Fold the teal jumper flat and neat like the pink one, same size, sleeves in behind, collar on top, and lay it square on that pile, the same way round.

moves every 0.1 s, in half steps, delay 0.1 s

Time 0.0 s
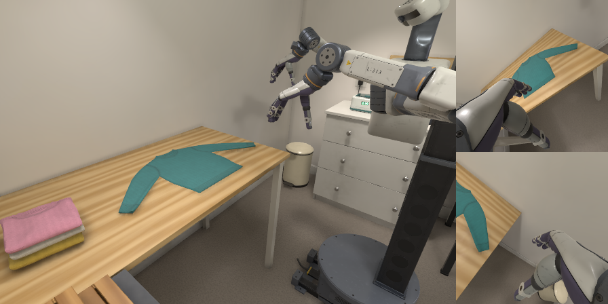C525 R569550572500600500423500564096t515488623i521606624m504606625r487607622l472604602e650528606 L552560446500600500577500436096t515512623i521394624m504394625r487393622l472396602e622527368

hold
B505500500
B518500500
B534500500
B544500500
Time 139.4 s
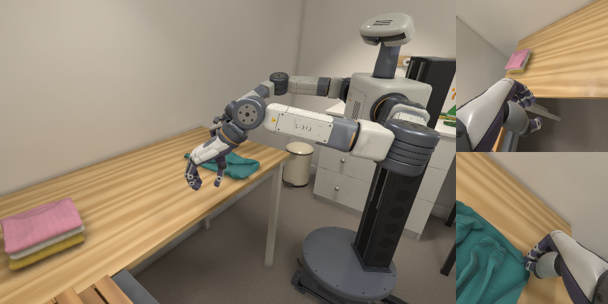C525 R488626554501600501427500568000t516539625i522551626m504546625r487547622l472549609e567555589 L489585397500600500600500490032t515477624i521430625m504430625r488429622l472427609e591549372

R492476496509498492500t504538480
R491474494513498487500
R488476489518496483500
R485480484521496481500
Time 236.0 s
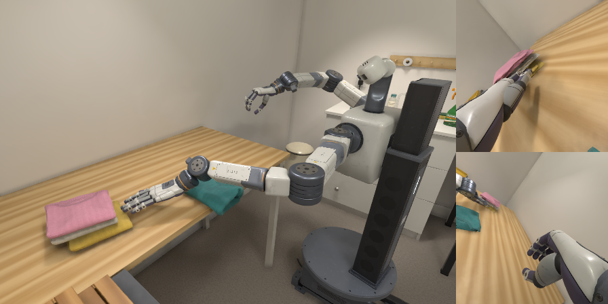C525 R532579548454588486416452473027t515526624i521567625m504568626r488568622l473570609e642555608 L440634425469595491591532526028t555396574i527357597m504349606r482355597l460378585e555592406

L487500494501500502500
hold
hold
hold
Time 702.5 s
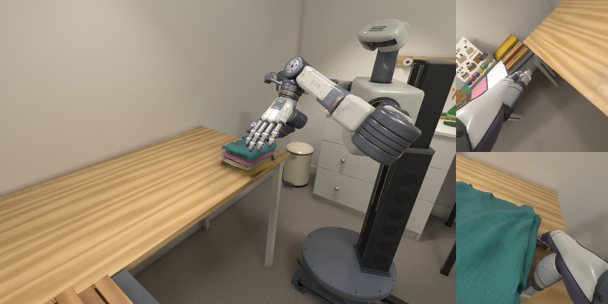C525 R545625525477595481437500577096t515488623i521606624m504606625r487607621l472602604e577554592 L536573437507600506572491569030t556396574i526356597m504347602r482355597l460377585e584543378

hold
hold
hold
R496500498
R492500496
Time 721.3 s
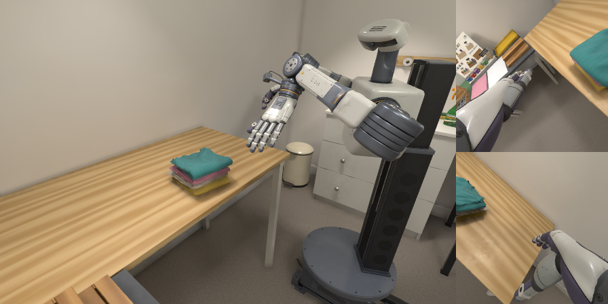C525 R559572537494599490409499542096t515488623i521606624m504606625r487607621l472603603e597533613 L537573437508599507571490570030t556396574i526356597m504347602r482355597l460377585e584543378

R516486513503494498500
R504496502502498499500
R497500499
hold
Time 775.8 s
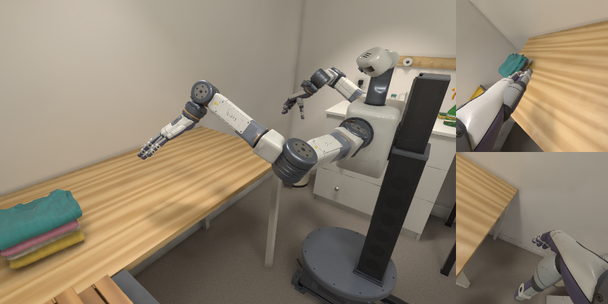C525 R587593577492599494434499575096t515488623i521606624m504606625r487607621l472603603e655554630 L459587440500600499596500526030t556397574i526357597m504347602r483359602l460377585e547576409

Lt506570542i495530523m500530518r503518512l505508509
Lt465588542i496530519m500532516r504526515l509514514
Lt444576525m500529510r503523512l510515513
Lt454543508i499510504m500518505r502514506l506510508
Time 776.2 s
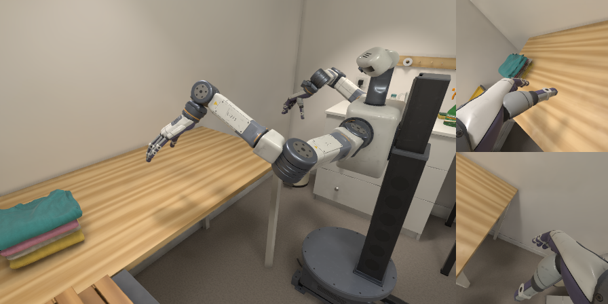C525 R587593577492599494434499575096t515488623i521606624m504606625r487607621l472603603e655554630 L459587440500600499596500526079t555478623i522389622m504380622r486382618l467387596e547576409

Lt477523497r501508503l503505504
Lt489510497
Lt493505498l501501501
Lr500501500
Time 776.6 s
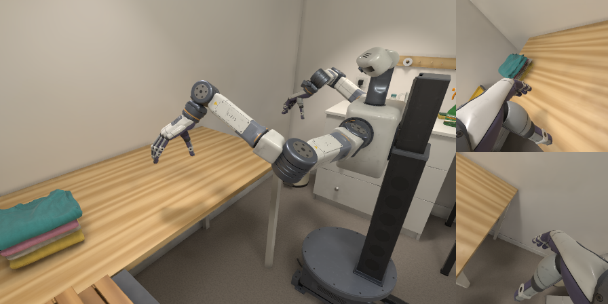C525 R587593577492599494434499575096t515488623i521606624m504606625r487607621l472603603e655554630 L459587440500600499596500526096t518512623i521394624m504393625r488392622l471395602e547576409

hold
hold
Le495510503
hold
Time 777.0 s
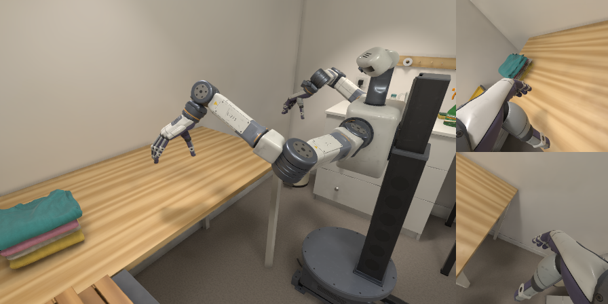C525 R588593577492599494434499575096t515488623i521606624m504606625r487607621l472603603e655555630 L459587440500600499596500526096t515512623i521394624m504393625r488393622l472395602e547576409

Le493514504
hold
Le493514504
Re500498500 Le491518508
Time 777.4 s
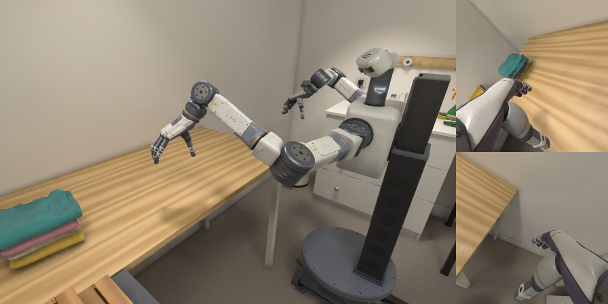C525 R587593577492599494434500575096t515488623i521606624m504606625r487607621l472603603e655555630 L459587440500600500596500526096t515512623i521394624m504393625r488393622l472395602e546579410

hold
Re500498500 Le493516507
Re499500498 Le491522511
Re499500498 Le490522514
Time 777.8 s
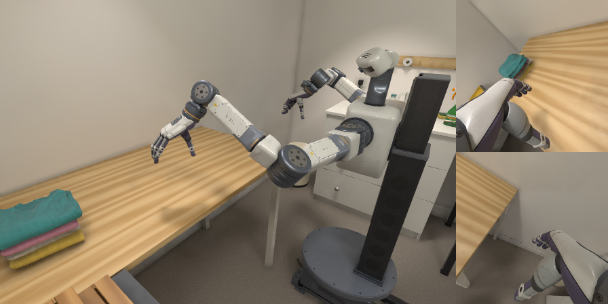C525 R588593577492599494434499575096t515488623i521606624m504606625r487607621l472603603e655554630 L459587440500600499596500526096t515512623i521394624m504393625r488393622l472395602e544583412

Le490520514
Re500504500 Le488522515
Le489526519
Le485528524
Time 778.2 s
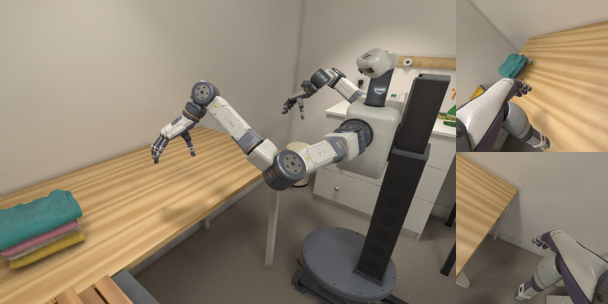C525 R587593577492599494434499575096t515488623i521606624m504606625r487607621l472603603e655555630 L459587440500600500596500526096t515512623i521394624m504393625r488393622l472395602e542588415

Le484530527
L506498501e490528521
L522492505
L540486507
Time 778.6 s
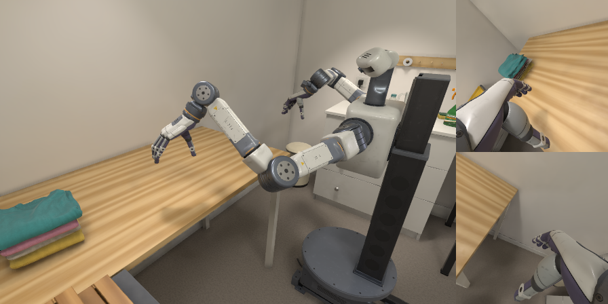C525 R587593577492600494434500575096t515488623i521606624m504606625r487607621l472603603e655555630 L461587441500600500597500526096t515512623i521394624m504393625r488393622l472395602e540593419

L558478507499498503500
L570476511e533478452
L581472514501498502500e548456435
L588470514501498502500e553450439
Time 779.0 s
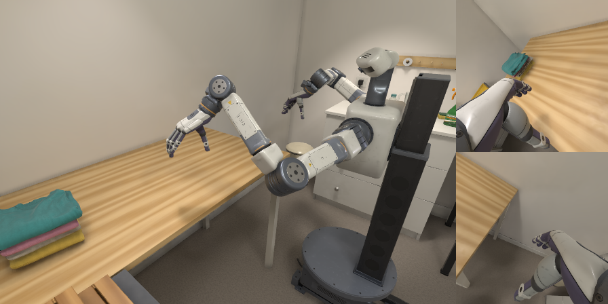C525 R587593577492599494434500575096t515488623i521606624m504606625r487607621l472603603e655555630 L475581443497600499596503528096t515512623i521394624m504393625r488393622l472395602e547588409

L591470514501498502500e546454450
L586472515500498500500e543456460
L580476512500498500500
L569478510e542456470
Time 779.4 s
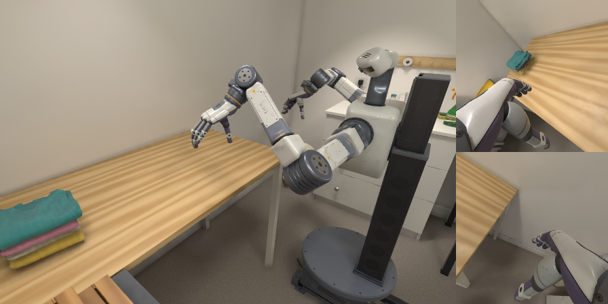C525 R587593577492599494434500575096t515488623i521606624m504606625r487607621l472603603e655555630 L494575446496600498596505529096t515512623i521394624m504393625r488393622l472395602e557578399

L555482507500498500500e537462476
L538488506e528468484
L517494503502500499500
hold
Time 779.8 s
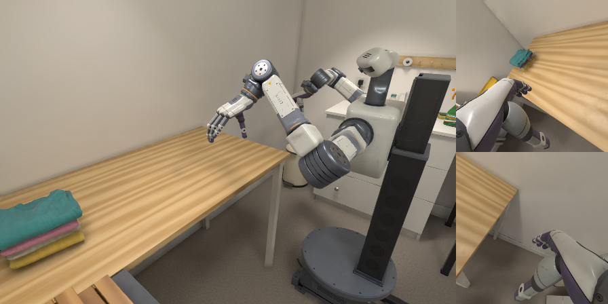C525 R588593577492599494434500575096t515488623i521606624m504606625r487607621l472603603e655555630 L502572448495600498595505530096t515512623i521394624m504393625r488393622l472395602e563571395

hold
L500500500
hold
hold
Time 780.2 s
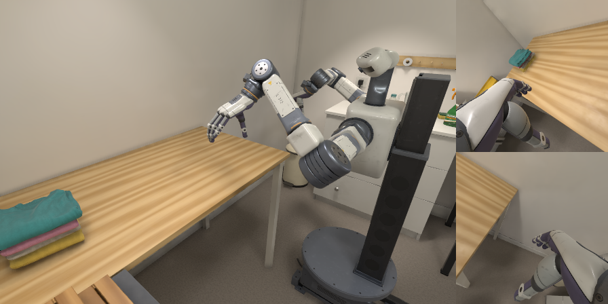C525 R587593577492599494434499575096t515488623i521606624m504606625r487607621l472603603e655555630 L502572448496600499595505530096t515512623i521394624m504393625r488393622l472395602e563571395

hold
hold
hold
hold
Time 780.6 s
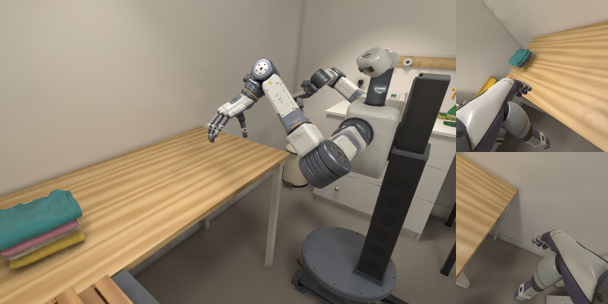C525 R587593577492599494434499575096t515488623i521606624m504606625r487607621l472603603e655555630 L502572448496600499595505530096t515512623i521394624m504393625r488393622l472395602e563571396

hold
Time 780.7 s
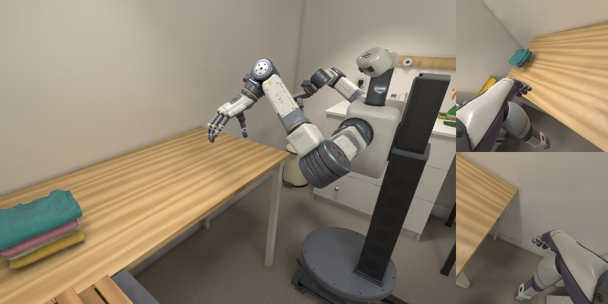C525 R587593577492599494434499575096t515488623i521606624m504606625r487607621l472603603e655555630 L502572448496600499595505530096t515512623i521394624m504393625r488393622l472395602e563571396

hold
hold
hold
hold
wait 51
done
